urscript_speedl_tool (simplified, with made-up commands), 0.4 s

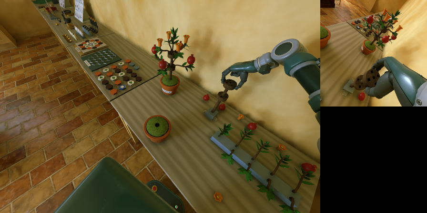R 353 398 450, 0 100 0, -65 0 76, 52, tips 15 11 124, 24 78 125, 6 78 125, -10 41 59, -21 41 53. Base. Camera 1511, 0 79 61, 100 0 0

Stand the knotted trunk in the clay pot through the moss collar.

speedl(in_tool([-0.003, 0.000, -0.040, 0.00, 0.00, 0.00]), a=5)
rq_move(157)
set_thumb([0.000, 0.000, 0.000])
set_index([0.000, 0.000, 0.000])
set_middle([0.000, 0.000, 0.000])
set_ring([0.002, 0.002, -0.001])
set_little([-0.001, 0.003, -0.002])
set_base([0.000, 0.000, 0.000])
